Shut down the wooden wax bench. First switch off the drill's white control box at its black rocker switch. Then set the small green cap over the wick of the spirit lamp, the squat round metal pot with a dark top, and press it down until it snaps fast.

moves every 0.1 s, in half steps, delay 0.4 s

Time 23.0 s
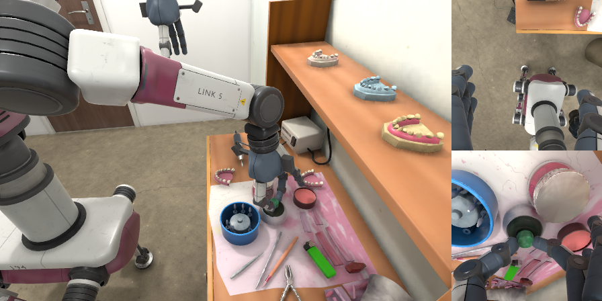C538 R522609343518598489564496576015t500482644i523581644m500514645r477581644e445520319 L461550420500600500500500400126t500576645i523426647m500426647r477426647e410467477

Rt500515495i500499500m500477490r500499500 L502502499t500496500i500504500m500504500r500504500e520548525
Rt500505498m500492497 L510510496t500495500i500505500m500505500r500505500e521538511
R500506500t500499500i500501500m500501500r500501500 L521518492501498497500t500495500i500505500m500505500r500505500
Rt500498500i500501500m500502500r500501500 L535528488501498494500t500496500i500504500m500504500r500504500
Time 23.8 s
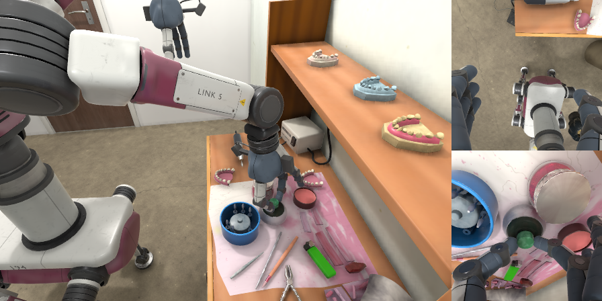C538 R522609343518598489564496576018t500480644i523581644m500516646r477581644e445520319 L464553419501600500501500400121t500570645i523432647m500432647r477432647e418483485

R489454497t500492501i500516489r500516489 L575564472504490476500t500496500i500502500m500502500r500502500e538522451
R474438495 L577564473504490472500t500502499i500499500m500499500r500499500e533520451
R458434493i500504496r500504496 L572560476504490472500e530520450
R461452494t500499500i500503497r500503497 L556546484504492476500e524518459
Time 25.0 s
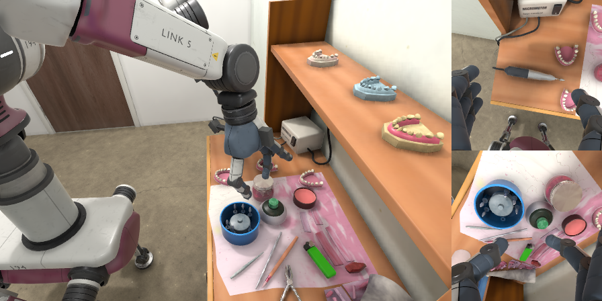C538 R510591340519598489564496576048t500467645i523596635m500532647r477596635e440498310 L499581408536593510517504401117t500568645i523434647m500434647r477434647e436494462

L566550492505486466500e497626462
L572558495506486464500e491616451
L576558497507486462500e486602443
L573554499505490471500e488574444
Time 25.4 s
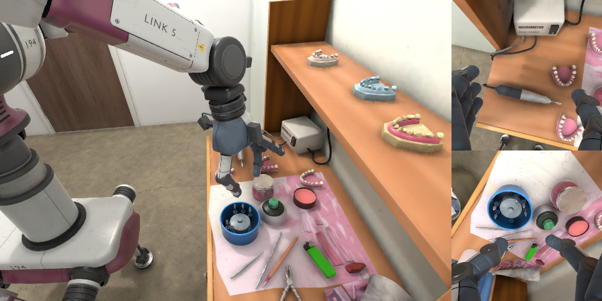C538 R505588340519598489564496576048t500466645i523600631m500532647r477600631e438493307 L509588406549586515524504403117t500568645i523434647m500434647r477434647e440527467

L568548507504494481500e494540449
L556536510503498489500e499516461
L541524510e502506473
L523512507501500497500
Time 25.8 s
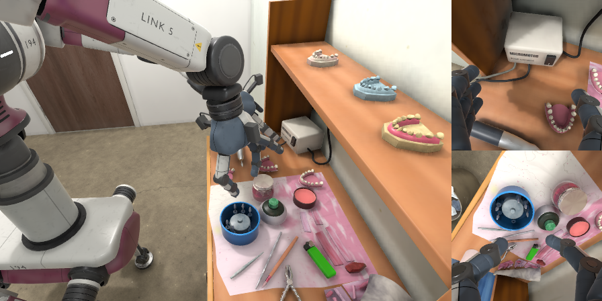C538 R505588339518598489564496576048t500466645i523603629m500532647r477603629e437492306 L525600405565572524534501406117t500568645i523434647m500434647r477434647e439551456

L509504504
hold
L500500500
hold
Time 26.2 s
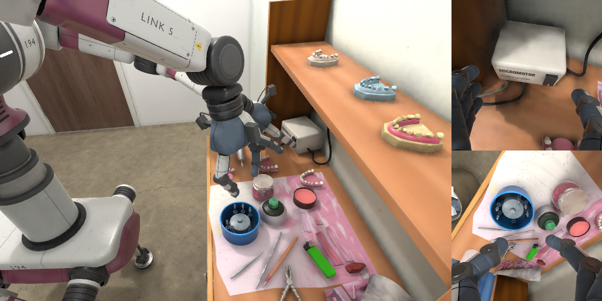C538 R505588339518598489564496576048t500466645i523603629m500532647r477603629e437492307 L535606407569567527536500407117t500568645i523434647m500434647r477434647e439556447

hold
hold
L509504504
L519510507
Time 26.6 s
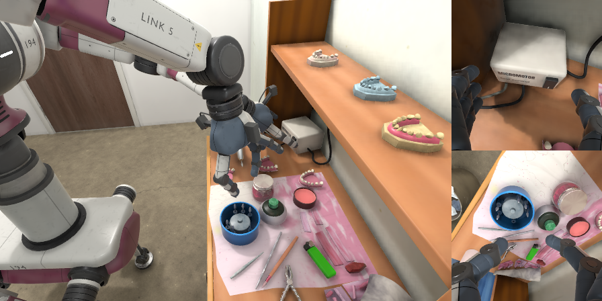C538 R505588340518598489564497576048t500466645i523603629m500532647r477603629e437492306 L536607407570567527536500407117t500568645i523434647m500434647r477434647e439556447

L527514509
L530514510
L530512510
L526512507
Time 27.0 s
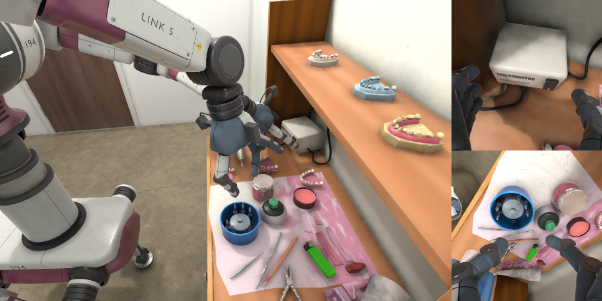C538 R505588340518598489564497576048t500466645i523603629m500532647r477603629e437492306 L537607408569567527536500407117t500568645i523434647m500434647r477434647e439556446

L520508506
L514504503
hold
hold
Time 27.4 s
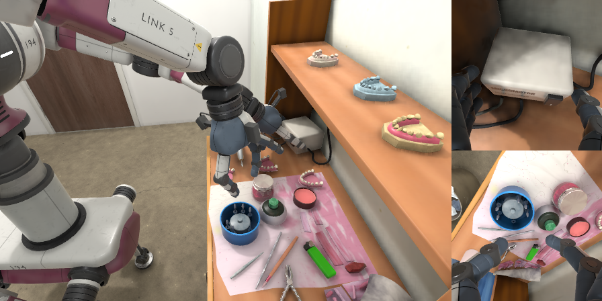C538 R505588340518598489564497576048t500466645i523603629m500532647r477603629e437492306 L543610410569567527536500407117t500568645i523434647m500434647r477434647e439555441

L500500500
hold
Lt500495500i500503500m500503500r500503500
L501500502t500489500i500511500m500511500r500511500
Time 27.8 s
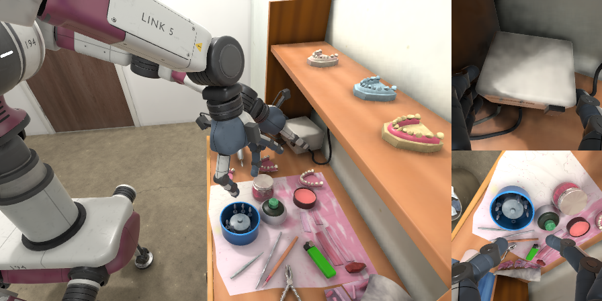C538 R505588340518598489564497576048t500466645i523603629m500532647r477603629e437492306 L546611411570567527536500407117t500568645i523434647m500434647r477434647e440555437

L499500503t500493502i500503501m500503501r500503501
L499500503t500485502i500506501m500506501r500506501
Lt500474502i500510502m500511502r500510502
Lt500471501i500513502m500514502r500513502
Lt500471500i500514502m500516502r500514502
L497502502i500515502
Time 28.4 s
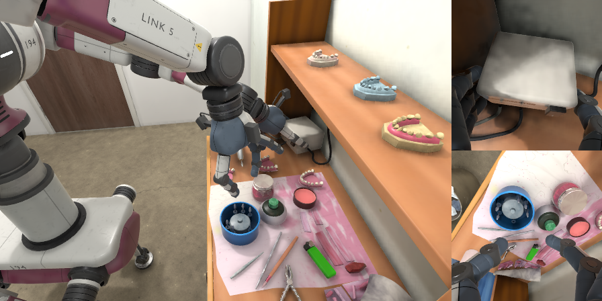C538 R505588340518598489564497576048t500466645i523603629m500532647r477603629e437492306 L546611411570567527536500407107t500563645i523439647m500438647r477439647e440555437

L493502497500502500500r500515502
L487502491500504500500
L480502487500506500500m500517502
L471502483500508500500
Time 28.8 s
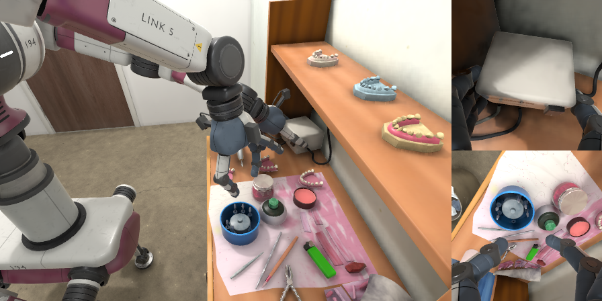C538 R505588339518598489564497576048t500466645i523603629m500532647r477603629e437492306 L546611411570567527536500407105t500560646i523439648m500438647r477439647e440555437

L466502479498510501500
L467502481498508501500i500517502m500518502r500512501
L468502482501506502500
L471502483i500518502m500519502r500505501
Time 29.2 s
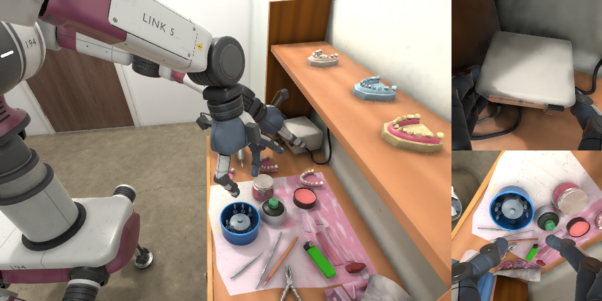C538 R505588340518598489564497576048t500466645i523603629m500532647r477603629e437492306 L544611411570566525534500406104t500560646i523439648m500438647r477440648e439555441

L473504484499504503500t500472500i500515502m500516502r500508501
hold
hold
hold
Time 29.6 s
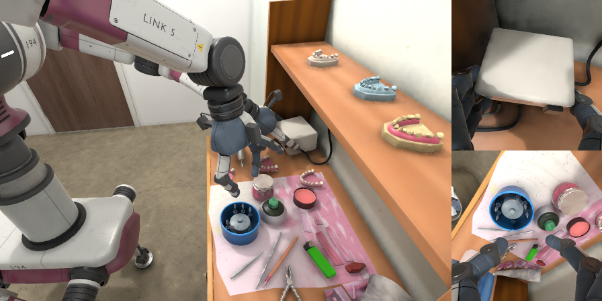C538 R505589340518598489564497576048t500466645i523603629m500532647r477603629e437492306 L540611409572566522530500404104t500559646i523438647m500437647r477445648e439556447

hold
hold
hold
hold
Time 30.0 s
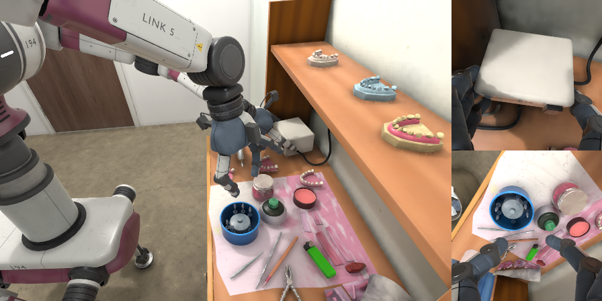C538 R505588340518598489564497576048t500466645i523603629m500532647r477603629e437492306 L537611408571566522529500404104t500559646i523438647m500436647r477445648e438557448

hold
L492502491500504500500
hold
hold
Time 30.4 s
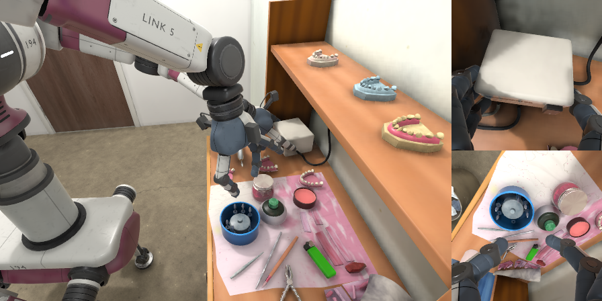C538 R505588340518598489564497576048t500466645i523603629m500532647r477603629e437492306 L537611408571567522529500404104t500558646i523437647m500436647r477445648e438557448

L492502491
hold
hold
hold
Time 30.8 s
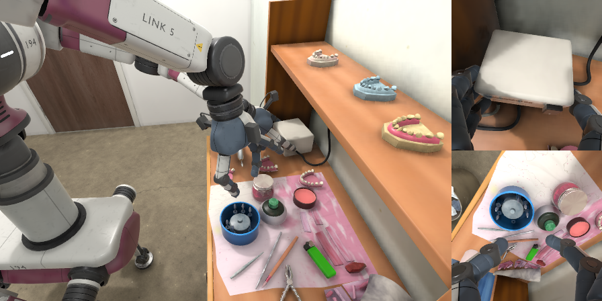C538 R505588340518598489564497576048t500466645i523603629m500532647r477603629e437492306 L537611408571567521528500404104t500558646i523437647m500436647r477444648e438557449

hold
L498502497t500478501i500514502m500515502r500508501
L502500499t500491501i500506501m500506501r500503500
L501500502t500501500i500499500m500499500r500499500
Lt500502500i500498500m500498500r500498500
Lt500503500i500497500m500497500r500496500
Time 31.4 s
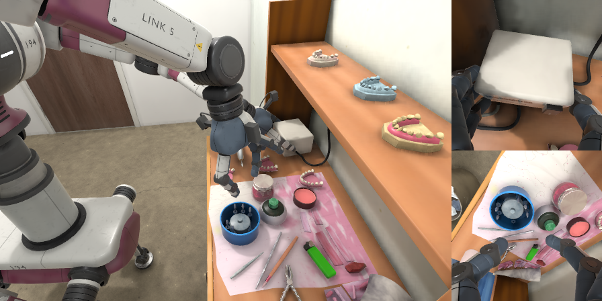C538 R505588340518598489564497576048t500466645i523603629m500532647r477603629e437492306 L537611408571567521528500404104t500558646i523437647m500436647r477444648e438557449

L497498499t500503500i500496500m500496500r500495500
L489496497500500500500t500511500i500493500m500493500r500489500
L478492495t500510499r500489499
L463482497499504503500t500508499i500498500m500499500r500492499
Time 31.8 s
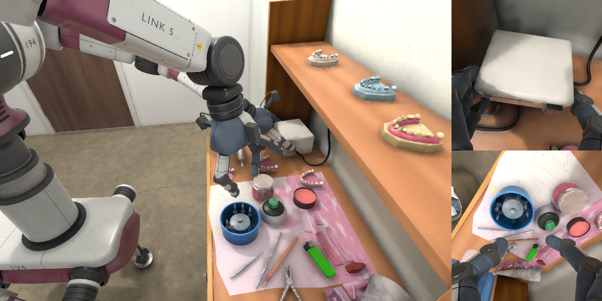C538 R505588340518598489564497576048t500466645i523603629m500532647r477603629e437492306 L537611408571567520527500404109t500561646i523435647m500434647r477443648e438556449

L450474498499508506500m500502500r500496499
L439462508499508510500
L431454515497510511500e487486570
L438452522497510511500
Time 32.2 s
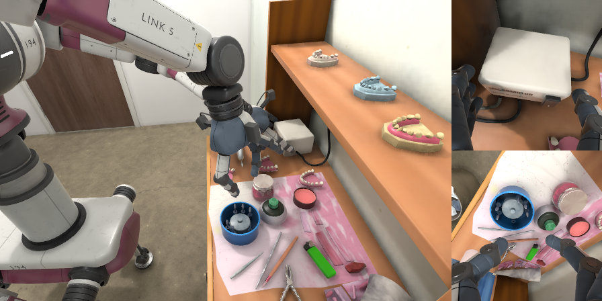C538 R505588340518598489564497576048t500466645i523603629m500532647r477603629e437492306 L534610407571567520527500404126t500570646i523428647m500426647r477432648e438556451

L449458525498506508500
L466466521499504506500
L476478515r500499500
L487488510
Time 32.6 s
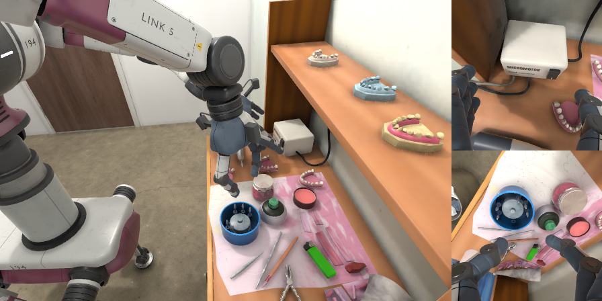C538 R505588339518598489564497576048t500466645i523603629m500532647r477603629e437492306 L522602408569571515521500402126t500573645i523429647m500429647r477430647e436554464

hold
hold
hold
hold
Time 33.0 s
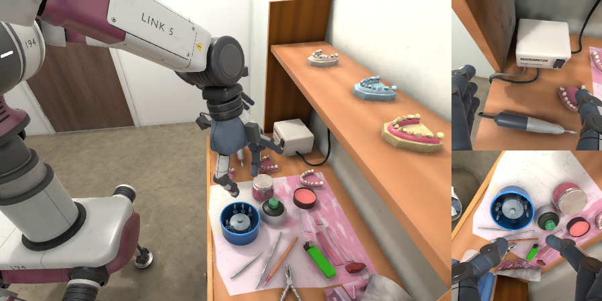C538 R505588340518598489564497576048t500466645i523603629m500532647r477603629e437492306 L514595413567574512517500402126t500573645i523429647m500429647r477429647e433550474

hold
hold
hold
hold
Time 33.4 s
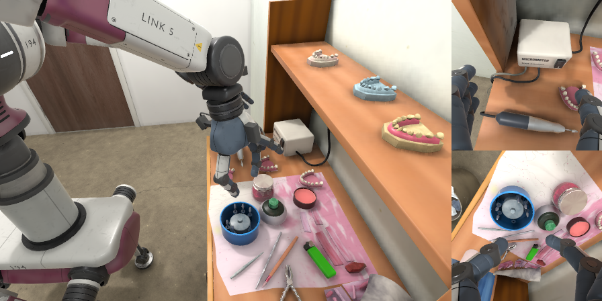C538 R505588340518598489564497576048t500466645i523603629m500532647r477603629e437492306 L513595413566574512518500402126t500573645i523429647m500429647r477429647e433550474

hold
hold
hold
hold
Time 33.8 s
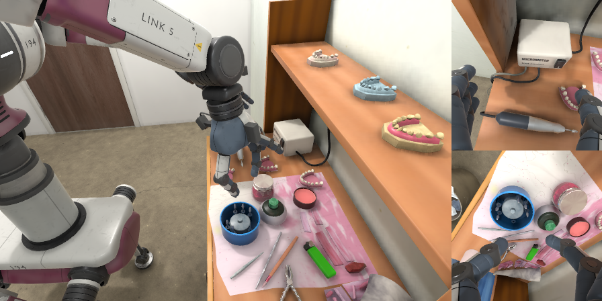C538 R505588340518598489564497576048t500466645i523603629m500532647r477603629e437492306 L513595413566574512518500402126t500573645i523429647m500429647r477429647e433550474

done
